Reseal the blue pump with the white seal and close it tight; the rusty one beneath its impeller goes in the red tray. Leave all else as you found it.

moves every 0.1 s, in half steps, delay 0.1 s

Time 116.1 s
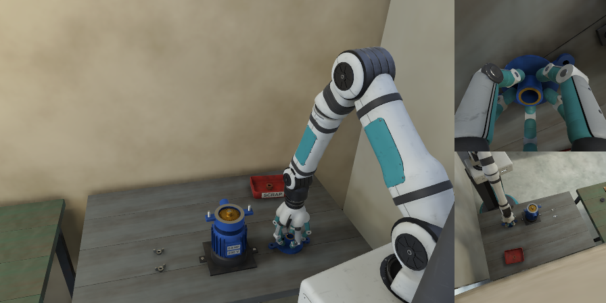C531 R555717465500600500477500597036t500474647i525492647m516522647r485521647l475492647e573561427

Rt500501500i494502500m497496500r501499499l505502500
Ri499500500m497496500l501500500
Rt500505498i493502497m497496498r505492496l506502497
Rt500512495i485505492m492489493r511485492l514504493
Rt500514493i482506490m491487491r513483490l518506490
Rt500513494
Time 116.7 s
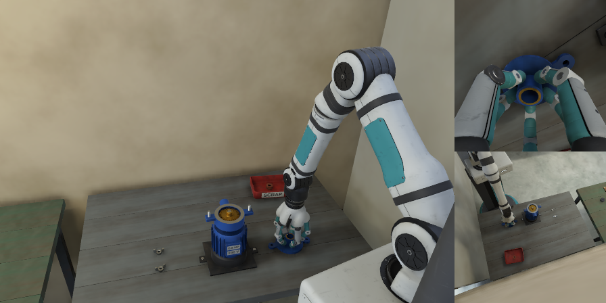C531 R555717465500600500477500597030t500477647i521493647m513518646r486519647l478493647e573561427

R502488501m491488492
R502472501l516505492
R500446500t500513494i482506490m490487491r512483490l517505491
R499422498t500514493i480506489m488485490r513481489l520505490
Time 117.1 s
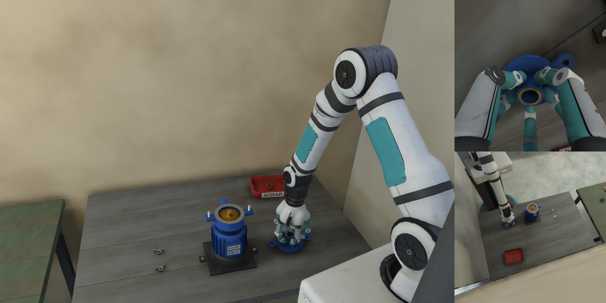C531 R555714466500600500477500597030t500477647i521493647m514518646r486519647l478493647e573560426

R491392495t500516492i478507487m487484489r514479487l522506488
R481372494t500517491i477508486m486483488r515479486l523506487
R475364493
R469364491
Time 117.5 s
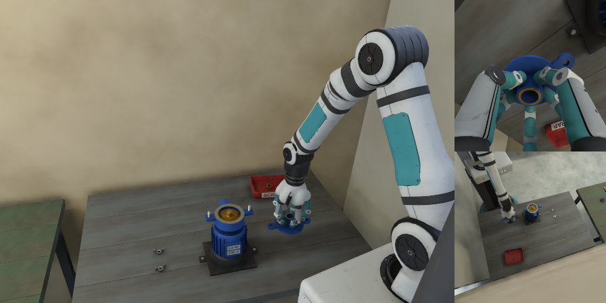C531 R552691465500600500477500597030t500477647i521493647m513518646r486519647l478493647e578548412

R453374488
R436388485
R413418478
R393446472
